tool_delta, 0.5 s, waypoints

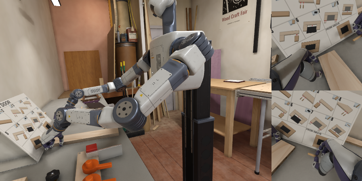R -505 338 833, 6 94 -35, -97 -4 -26, 0, tips 17 36 106, 19 54 108, 6 44 64, -10 42 58, -22 42 52. L -443 371 644, -7 94 33, 98 0 20, 19, tips 15 -23 124, 15 -70 125, 6 -43 74, -10 -40 66, -22 -39 59. Base. Camera 386, -1 18 98, 100 8 0

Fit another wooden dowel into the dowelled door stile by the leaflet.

R532495556501529508501t501504499i501496498m500500500r500500500l500500500 L500500501500500500501t500500501i500500500m500500500r500500499l500500500 B500500500
